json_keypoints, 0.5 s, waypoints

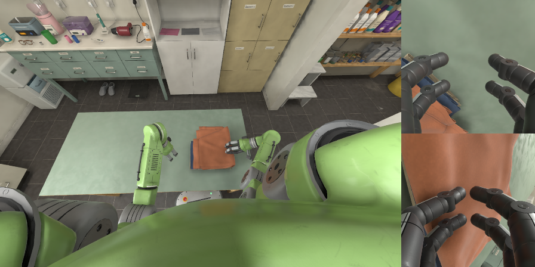R 347 -240 72, 14 77 -62, 12 61 78, 4, tips 18 -10 147, 18 10 147, -18 10 146, -18 -10 147. L 374 119 132, 0 1 -100, 77 63 0, 44, tips 18 30 147, 18 -30 147, -18 -30 146, -18 30 146. Base. Head -12 63. Camera 94 -14 869, 45 -9 -89, -20 -98 0
{"right": {"points": [329.9, -332.1, 146.6, 345.2, -246.8, 62.7, 347.9, -232.4, 81.3], "thumb": [18.3, -9.7, 147.0], "index": [18.4, 10.1, 146.6], "middle": [-18.4, 10.4, 146.4], "ring": [-18.4, -9.9, 146.9]}, "left": {"points": [374.9, 118.8, 252.0, 399.2, 139.8, 132.0, 349.7, 99.2, 131.9], "thumb": [18.1, 29.9, 146.7], "index": [18.4, -30.1, 146.6], "middle": [-18.4, -29.9, 146.4], "ring": [-18.4, 30.1, 146.3]}, "base": [0.0, 0.0, 0.000], "head": [-0.202, 1.098]}

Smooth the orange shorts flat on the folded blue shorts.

{"right": {"points": [336.5, -333.7, 169.9, 351.8, -248.4, 86.0, 354.6, -233.5, 105.1], "thumb": [18.3, -10.5, 146.7], "index": [18.4, 10.2, 146.6], "middle": [-18.4, 10.5, 146.4], "ring": [-18.4, -10.6, 146.4]}, "left": {"points": [374.7, 118.9, 252.0, 399.1, 139.9, 132.1, 349.6, 99.3, 132.0], "thumb": [18.1, 29.8, 146.7], "index": [18.4, -30.8, 146.8], "middle": [-18.4, -30.3, 146.2], "ring": [-18.4, 30.2, 146.3]}, "base": [0.0, -0.1, 0.000]}
